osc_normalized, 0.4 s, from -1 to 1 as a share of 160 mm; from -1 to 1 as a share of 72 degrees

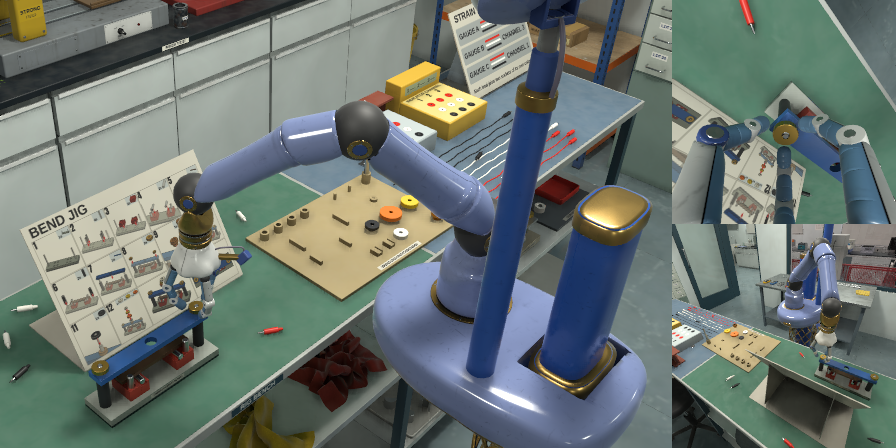R 445 369 125, 1 3 -100, -23 97 2, 39, tips 0 -27 146, 24 14 146, -24 14 146. Base. Camera -542 1180 1218, 51 -63 -58, -75 -66 5

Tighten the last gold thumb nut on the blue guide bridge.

[0.002, 0.002, -0.006, -0.002, -0.018, 0.653, 0.46, 0.000, 0.000, 0.000, 0.000, 0.000, 0.000, 0.000, 0.000, 0.000, 0.000, 0.000, 0.000]
